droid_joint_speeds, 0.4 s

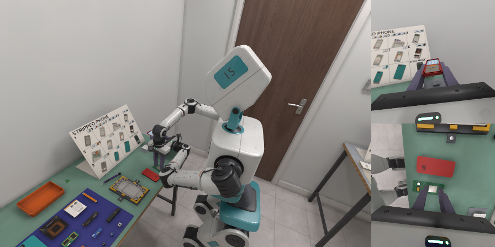R joints 93 10 -101 89 -87 80 1, 437 11 21, 0 0 -100, 97 -22 0, 34. L joints 56 -9 -98 75 -34 -78 -80, 569 -179 85, 98 -22 -1, -22 -98 0, 47. Torso joints 275. Base. Camera 89 710 807, 24 -82 -51, -94 -33 9

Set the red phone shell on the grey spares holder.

[0.12, -0.03, 0.13, -0.45, 0.16, 0.20, -0.42, 0.44, 0.00, 0.00, 0.00, 0.00, 0.00, 0.00, 0.00, 0.71, 0.000, 0.000, 0.000, 0.000]
